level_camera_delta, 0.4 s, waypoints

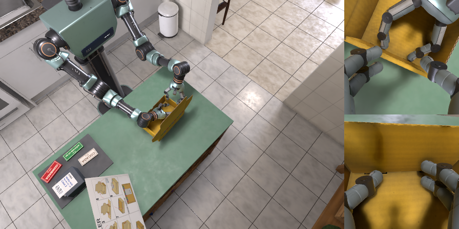R -22 1230 598, 66 49 57, 70 -15 -70, 50, tips 0 -34 145, 12 33 146, -12 33 147. L -8 1143 614, -20 93 -31, -95 -11 29, 49, tips 0 33 145, 12 -33 146, -12 -33 146. Base. Camera 1251, -1 91 41, 100 1 0

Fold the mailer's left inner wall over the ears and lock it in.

R500510503498500500507t500493502i500502501m500500500 L500501499493535491501t500500500i500500500m500500500 B500500500
